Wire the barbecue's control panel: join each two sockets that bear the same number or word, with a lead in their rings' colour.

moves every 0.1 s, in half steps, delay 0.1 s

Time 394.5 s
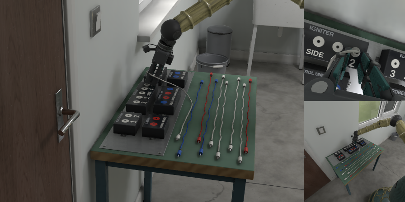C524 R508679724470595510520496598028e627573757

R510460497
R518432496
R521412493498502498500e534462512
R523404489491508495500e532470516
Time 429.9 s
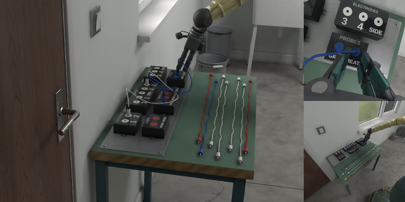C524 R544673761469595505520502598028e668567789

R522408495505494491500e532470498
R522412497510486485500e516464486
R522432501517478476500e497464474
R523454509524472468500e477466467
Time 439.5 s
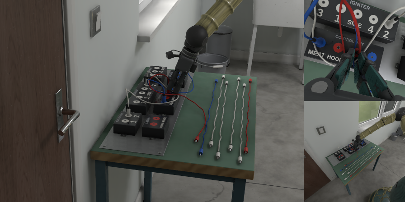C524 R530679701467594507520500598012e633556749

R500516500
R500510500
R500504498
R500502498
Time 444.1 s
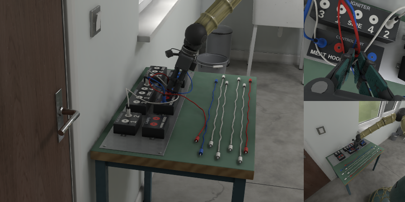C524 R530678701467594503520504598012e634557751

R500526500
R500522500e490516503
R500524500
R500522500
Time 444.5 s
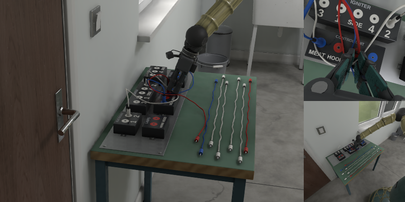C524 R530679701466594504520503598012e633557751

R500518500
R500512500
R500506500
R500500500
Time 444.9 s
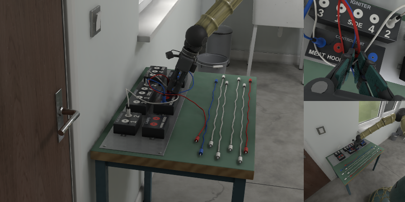C524 R530679701467594504520503598012e634557751

R500498500
hold
hold
hold
R500498500500500500516
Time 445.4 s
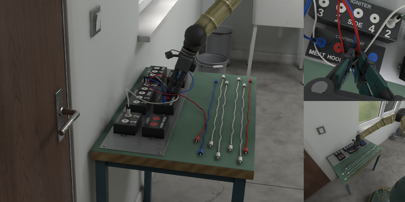C524 R530679701468595503520503598012e634558752

hold
hold
hold
hold
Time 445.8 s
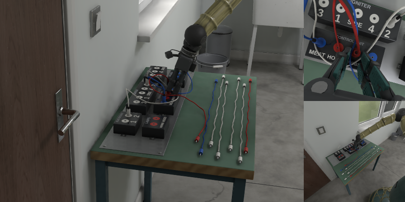C524 R530679701468595503520504598028e634558752

hold
hold
hold
R504482497
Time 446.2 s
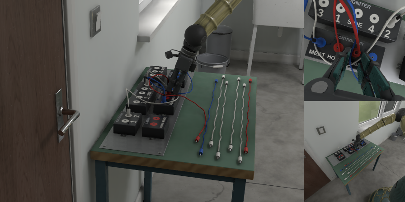C524 R530679701468595503520504598028e634558752

R510462497
R518434496e532474512
R522416495500502498500e539470519
R520410495493506495500e541474523
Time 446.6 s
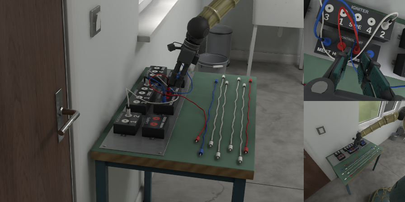C524 R533666701468595503521503598028e640552754

R519414489485512490500e536486525
R517434474476520483500e520504526
R512454458469526480500e501516520
R510478442465530477500e488526514
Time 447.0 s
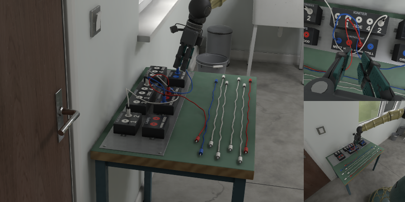C524 R537651695478597491535516592028e645551759

R509488432462532475500e481532511
R512494424460532475500
R511494420460532475500
R513494418460532475500
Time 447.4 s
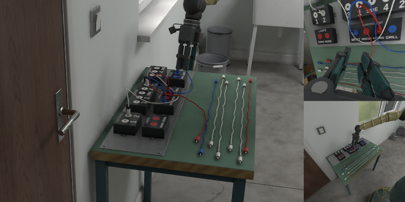C524 R539649680491594468560531574028e641557760

R511494418461532477500e482536513
R511496418461532477500e482540515
R511496418461530477500e482540515
R513496416460530475500e482542515
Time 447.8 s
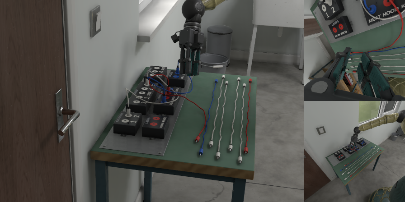C524 R542648662496583444580536548028e637564762

R513496416460532475500e484542514
R513498419460532475500e486544516
R514500421461532477500e487550520
R514508421461532477500
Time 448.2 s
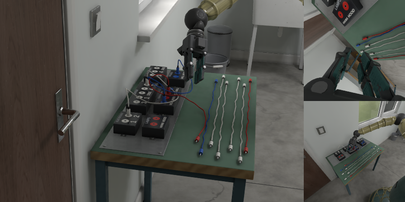C524 R545647644494565424594529518028e634573765

R512518424461532477500
R511540430460534475500
R511562436461532477500
R510580452465528479500e473628526
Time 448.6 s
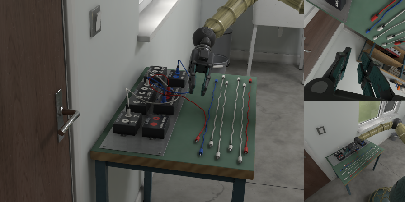C524 R548654629484544412599513488028e628589768

R504592471469524482500e481628525
R502594486478518489500
R501592496489510493500
R500572502495506497500
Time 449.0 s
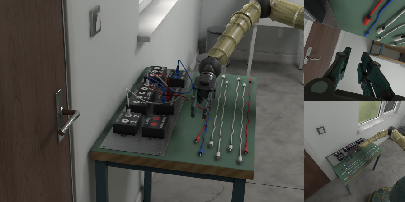C524 R548673625476532408597500475028e625613772

R502548500
R502524498498500500500
hold
hold
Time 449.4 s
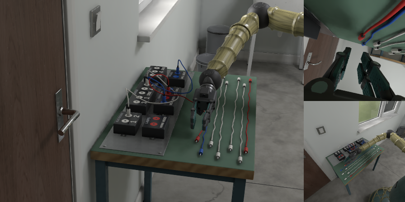C524 R548680625475531408597499474028e625621772

hold
R500506500502502500492
R500514500
R502522498500502502500
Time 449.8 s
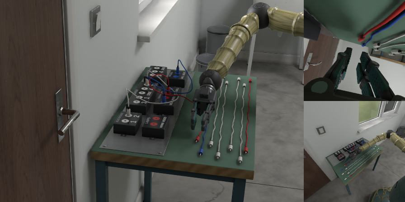C524 R548681625475531408596499473020e624621772

R502528498500502502500
R500528500
R500528500
R500522500
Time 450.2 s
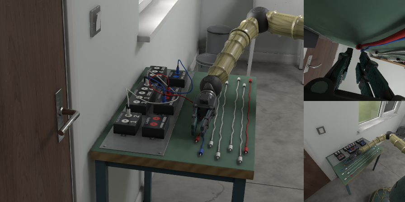C524 R548687625474531409596500472020e624626772

R500516500
R500508500
hold
hold
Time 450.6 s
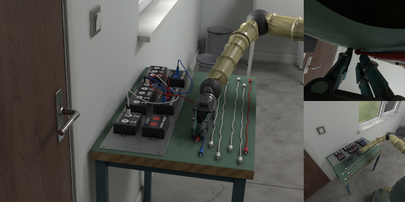C524 R548689625474531409596500472020e624628772

hold
hold
hold
hold
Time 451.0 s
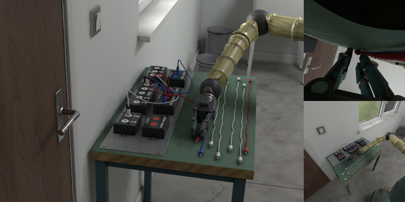C524 R548689625474531409596500472020e624628772

R500504498502500500480
hold
hold
R500502500
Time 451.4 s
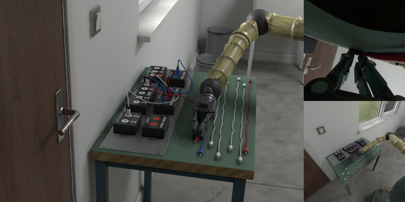C524 R548689625474531409596500472012e624628772

hold
hold
R500486500
R500464500
R500432498505498503500
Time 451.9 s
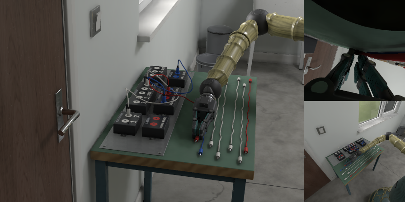C524 R548687625474531409596500472012e624625772

R496412499509494507500
R490410499515486508500e497380476
R484414500519482509500e495374462
R476420501524480513500e495368448
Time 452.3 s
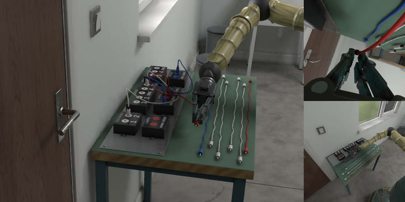C524 R547670625478537410598507479012e624601768

R468424504531476518500e497364436
R464432505537470519500e496374424
R460446505539468521500e493392418
R460466505539470521500
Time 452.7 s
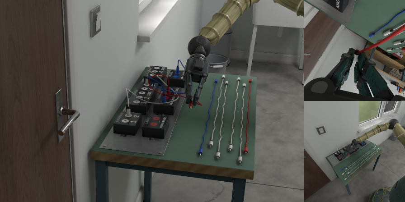C524 R540654626489555417597523502012e623575753

R462480503537470521500
R462490503537470523500
R464494503537470523500
R466496503537470521500
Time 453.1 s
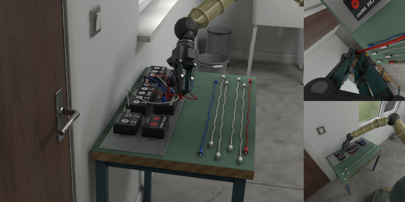C524 R531650628496574433589534532012e620563736

R466496503537468521500
R466500503537468521500
R468500500537470523500e492474424
R472500500537470523500e496474426
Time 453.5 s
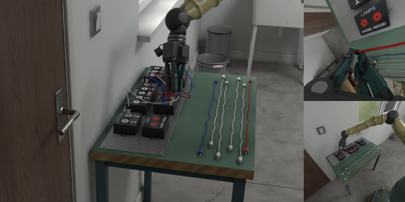C524 R524649629496589455572534560012e618557720

R474500500537468523500e498476426
R474502502539468521500e500478425
R476504501539470521500e502478427
R480508499537470523500
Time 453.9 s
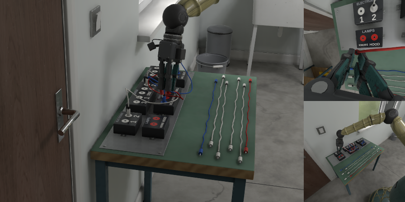C524 R518649630488597479550524583012e618552704

R484522498537468523500
R490538497535470521500
R495560497529474518500
R501574496522480513500
